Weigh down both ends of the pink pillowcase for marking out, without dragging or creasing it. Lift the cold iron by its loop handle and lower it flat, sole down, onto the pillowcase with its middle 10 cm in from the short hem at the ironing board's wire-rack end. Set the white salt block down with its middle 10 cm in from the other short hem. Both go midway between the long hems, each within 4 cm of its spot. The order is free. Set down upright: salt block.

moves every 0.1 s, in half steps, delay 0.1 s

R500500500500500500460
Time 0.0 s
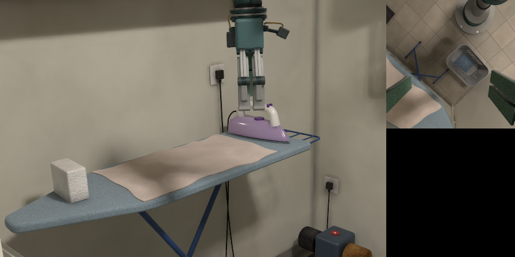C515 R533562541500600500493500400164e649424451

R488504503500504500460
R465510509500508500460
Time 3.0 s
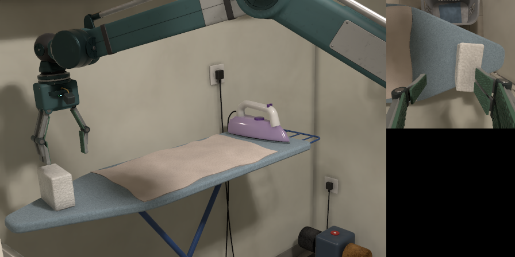C515 R400600576501600500422501437110e540494505

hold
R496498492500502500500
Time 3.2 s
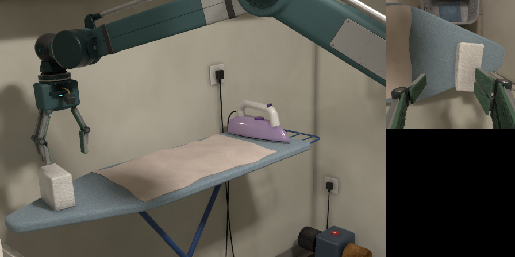C515 R400600576500600500422500437110e541493505

R488500480500504500500
R480500467500504500500
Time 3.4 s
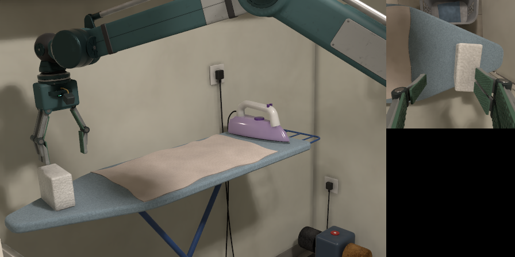C515 R399600575500600500421500438110e541493505

R476500456500504500500
R476500456500504500500
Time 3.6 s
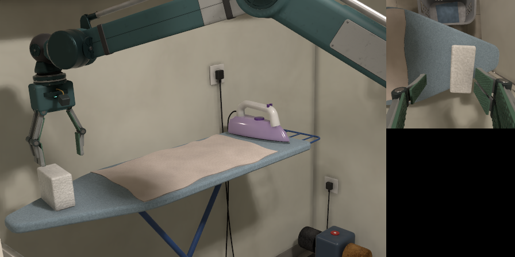C515 R397600571500600500420500440110e540494503

R482500468
R491500483
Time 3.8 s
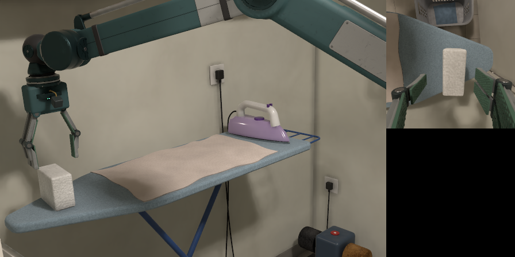C515 R394600567501600500419501441110e538494501

hold
hold
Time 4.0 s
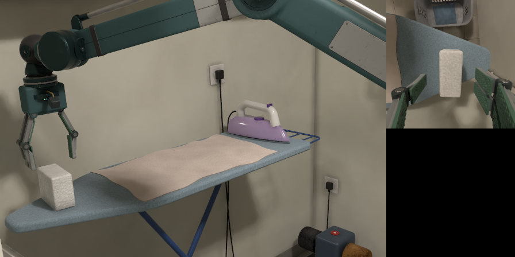C515 R393600565501600500419501441110e538494500

R500502500
R500516500
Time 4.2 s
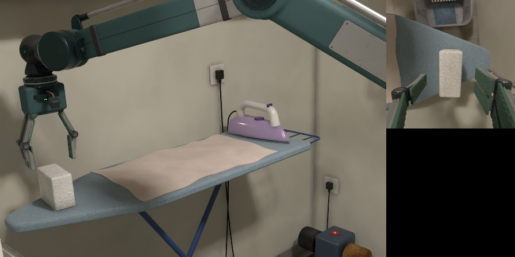C515 R393600565500600500420500441110e538494500

R500532500
R500546500
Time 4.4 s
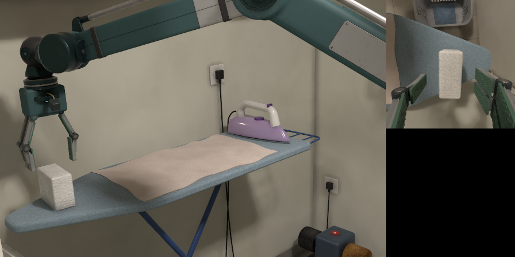C515 R393602565500600500420500441110e537494500

R500552500
R500552500
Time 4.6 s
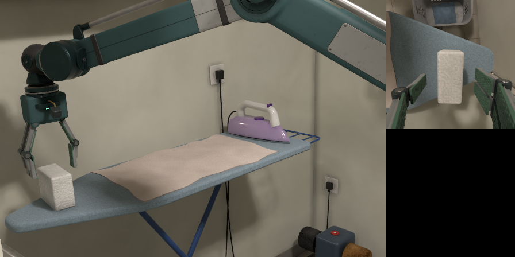C515 R393608565500600500420500441110e537496500

R500542500
R500530500
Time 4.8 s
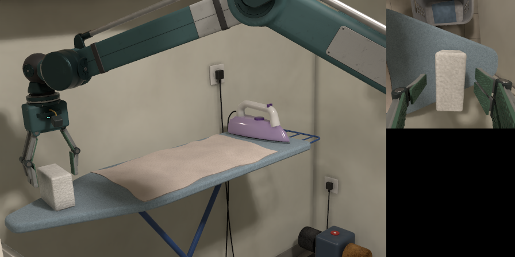C515 R393613565500600500420500441110e536498501

R500520500
R500510500
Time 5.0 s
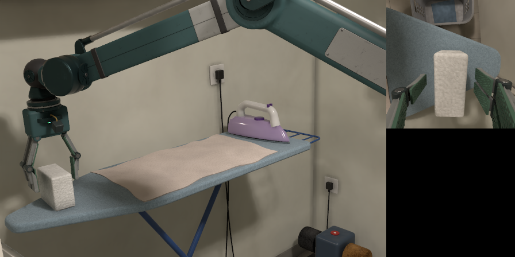C515 R393616565500600500420500441110e535499501

hold
R500500500500500500460
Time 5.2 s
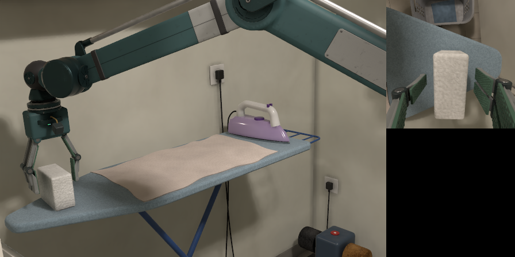C515 R393617565500600500420500441110e535500501

R500498500500500500460
R500500500500500500460
hold
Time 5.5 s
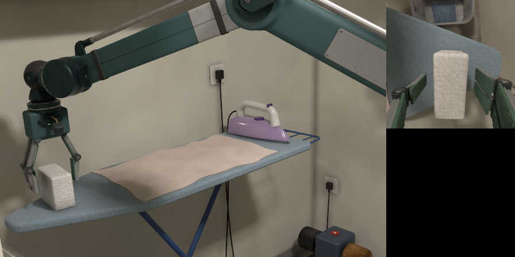C515 R393617565500600500420500441110e535500501

R500500500
R500500500500500500460
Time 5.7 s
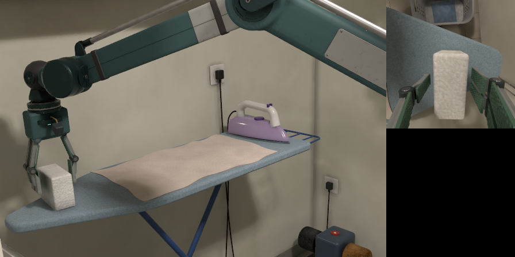C515 R393617565500600500420500441084e535500501

R500500500500500500460
R500500500500500500460
